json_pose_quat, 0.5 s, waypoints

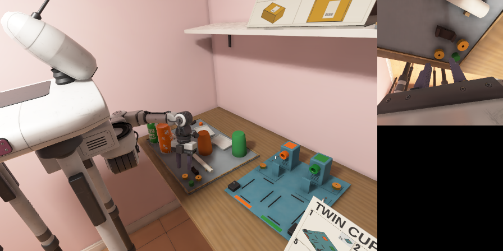R 482 34 876, -25 -17 -95, 55 -84 1, 42. Base. Camera 202 -700 1508, 37 80 -48, 86 -48 -15
{"arm": {"position": [0.482, 0.034, 0.876], "rotation": [0.048, 0.947, 0.281, -0.146], "gripper": 0.042}, "base": [0.000, 0.000, 0.000]}

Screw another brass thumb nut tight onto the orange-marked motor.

{"arm": {"position": [0.477, 0.031, 0.831], "rotation": [0.047, 0.945, 0.285, -0.151]}}
